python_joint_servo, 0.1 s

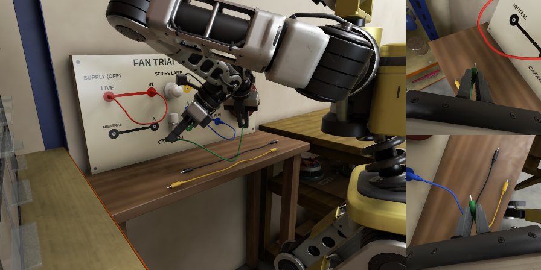R joints 113 26 -118 121 -86 89 -14, 355 -161 112, 9 -41 -91, -98 -22 0, 11. L joints 111 25 -118 128 -120 93 -46, 426 140 138, 61 33 -71, 48 -88 0, 10. Torso joints 346. Base. Camera -12 644 329, 54 -80 -28, -83 -55 -3
right.servo_j([1.978, 0.453, -2.062, 2.114, -1.501, 1.558, -0.236])
right.gripper.move(0.011)
left.servo_j([1.946, 0.430, -2.059, 2.235, -2.087, 1.623, -0.810])
left.gripper.move(0.010)
torso.move(0.346)
base.move(0.000, 0.000, 0.000)

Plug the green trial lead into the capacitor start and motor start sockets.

right.servo_j([2.023, 0.525, -2.057, 2.159, -1.552, 1.558, -0.422])
right.gripper.move(0.000)
left.servo_j([1.923, 0.345, -2.039, 2.219, -2.133, 1.578, -0.859])
left.gripper.move(0.000)
